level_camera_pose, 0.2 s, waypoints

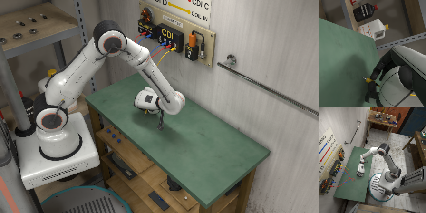R -88 1028 1240, 1 80 60, -91 -24 33, 0, tips 24 51 155, 26 78 157, 8 61 105, -14 57 94, -30 56 84. Base. Camera 1049, -1 63 78, 100 2 0
R478757560501580560409476533000t500500500i500500500m500500500r500500500l500500500 B500500500

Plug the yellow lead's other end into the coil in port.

Rt501505498i500496497m501500495r500500496l501500496
